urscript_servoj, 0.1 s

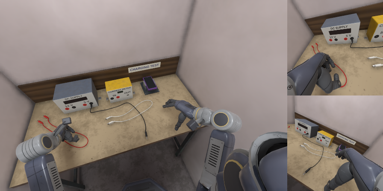R joints 21 -6 10 129 44 -89 -23, 381 -206 159, 16 34 -93, 96 17 23, 96, tips 15 -12 123, 21 106 124, 4 106 125, -13 107 122, -28 104 102. L joints 4 -3 14 116 9 -78 23, 426 261 70, 9 -36 -93, -84 -53 12, 11, tips 18 -28 106, 18 -66 108, 6 -43 74, -10 -40 66, -21 -39 60. Torso joints 615. Base. Camera 107 -16 672, 64 -14 -76, -21 -98 0
servoj([0.3722, -0.0964, 0.1740, 2.2511, 0.7737, -1.5585, -0.4055]) # right
rq_move(0) # right
set_thumb([0.015, -0.012, 0.123]) # right
set_index([0.021, 0.106, 0.124]) # right
set_middle([0.004, 0.106, 0.125]) # right
set_ring([-0.013, 0.107, 0.122]) # right
set_little([-0.028, 0.104, 0.102]) # right
servoj([0.0690, -0.0485, 0.2490, 2.0162, 0.1605, -1.3660, 0.4076]) # left
rq_move(226) # left
set_thumb([0.018, -0.028, 0.106]) # left
set_index([0.018, -0.066, 0.108]) # left
set_middle([0.006, -0.043, 0.074]) # left
set_ring([-0.010, -0.040, 0.066]) # left
set_little([-0.021, -0.039, 0.060]) # left
set_torso([0.615])
set_base([0.000, 0.000, 0.0000])

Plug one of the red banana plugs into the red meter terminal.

servoj([0.3714, -0.0951, 0.1732, 2.2493, 0.7719, -1.5575, -0.4049]) # right
servoj([0.1325, -0.1335, 0.3337, 2.0116, 0.4199, -1.3096, 0.0344]) # left
set_index([0.017, -0.066, 0.107]) # left
set_base([0.000, 0.000, -0.0001])
